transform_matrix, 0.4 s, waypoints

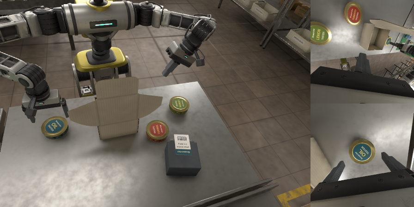R 375 -289 90, 0 0 -100, -10 -99 0, 110. L 411 172 237, -5 -52 -85, -9 -85 52, 0. Base. Camera 940 -164 745, -57 34 -75, 39 91 12
right matrix: 0.995 -0.103 0.000 0.375 -0.103 -0.995 -0.001 -0.289 0.000 0.001 -1.000 0.090; gripper: 0.110
left matrix: 0.995 -0.087 -0.054 0.411 -0.102 -0.847 -0.522 0.172 0.000 0.525 -0.851 0.237; gripper: 0.000
base: 0.000 0.000 0.000

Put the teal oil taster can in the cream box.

right matrix: 0.996 -0.094 0.000 0.376 -0.094 -0.996 -0.001 -0.288 0.000 0.001 -1.000 0.028
left matrix: 0.995 -0.087 -0.054 0.411 -0.102 -0.848 -0.520 0.172 -0.001 0.523 -0.852 0.237
